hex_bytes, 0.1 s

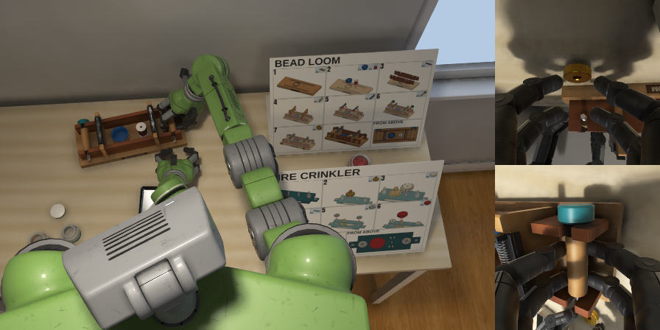R -212 1422 699, -48 87 -11, 84 50 20, 15, tips 18 -16 146, 18 16 145, -18 15 145, -18 -16 146. L -189 1434 596, -5 71 70, -100 0 -7, 30, tips 18 23 146, 18 -22 145, -18 -22 146, -18 22 146. Base. Camera 1469, 0 93 37, 100 0 0

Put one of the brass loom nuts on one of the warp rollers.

800800800800800800FF08008008008008008008008008008008008008197F881A800800800B82800800800800800800800800800800800800800800800
